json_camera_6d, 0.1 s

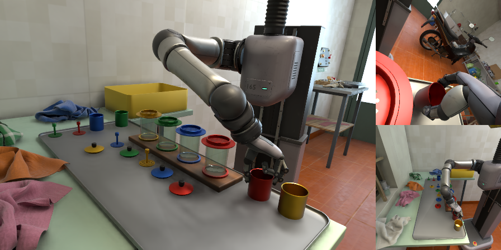R 167 121 571, -5 95 30, 100 4 6, 45, tips 13 9 104, 20 67 105, 5 67 105, -8 34 54. Base. Camera 327, 6 -95 -30
{"arm": {"position": [0.167, 0.121, 0.571], "rotation": [-0.045, -0.304, 0.951, 0.998, 0.037, 0.059], "gripper": 0.045, "thumb": [0.013, 0.009, 0.104], "index": [0.020, 0.067, 0.105], "middle": [0.005, 0.067, 0.105], "ring": [-0.008, 0.034, 0.054]}, "base": [0.000, 0.000, 0.000]}

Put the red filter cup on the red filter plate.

{"arm": {"position": [0.167, 0.097, 0.564], "rotation": [-0.045, -0.304, 0.952, 0.998, 0.037, 0.059], "gripper": 0.030, "thumb": [0.013, 0.025, 0.103], "index": [0.020, 0.059, 0.104], "middle": [0.005, 0.057, 0.103], "ring": [-0.008, 0.034, 0.052]}, "base": [0.000, 0.000, 0.000]}
